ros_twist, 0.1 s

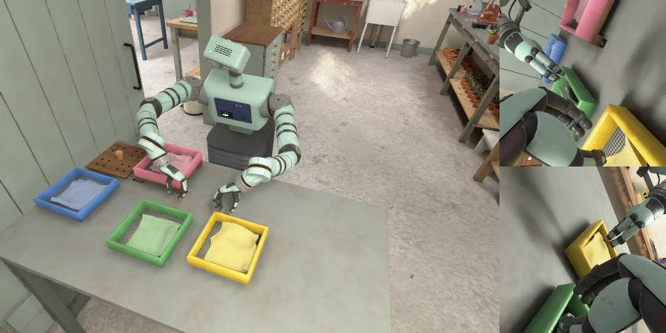R 710 -3 100, 31 0 -95, 0 100 0, 27, tips 13 19 104, 18 60 106, 3 59 106. L 710 194 102, 31 0 -95, 0 100 0, 27, tips 13 -20 104, 18 -59 105, 4 -59 106. Base. Camera 1351 465 858, -74 -22 -63, -32 95 4

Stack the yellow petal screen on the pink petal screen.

right_twist: {linear: {x: -0.008, y: -0.014, z: 0.006}, angular: {x: 0.00, y: 0.00, z: 0.00}}
right_gripper: {position: 0.028}
right_thumb: {thumb_x: 0.000, thumb_y: 0.000, thumb_z: 0.000}
right_index: {index_x: 0.000, index_y: 0.000, index_z: 0.000}
right_middle: {middle_x: 0.000, middle_y: 0.000, middle_z: 0.000}
left_twist: {linear: {x: -0.008, y: -0.014, z: 0.009}, angular: {x: 0.02, y: -0.01, z: 0.00}}
left_gripper: {position: 0.027}
left_thumb: {thumb_x: 0.000, thumb_y: 0.000, thumb_z: 0.000}
left_index: {index_x: 0.000, index_y: 0.000, index_z: 0.000}
left_middle: {middle_x: 0.000, middle_y: 0.000, middle_z: 0.000}
cmd_vel: {linear: {x: 0.027, y: 0.044}, angular: {z: 0.00}}
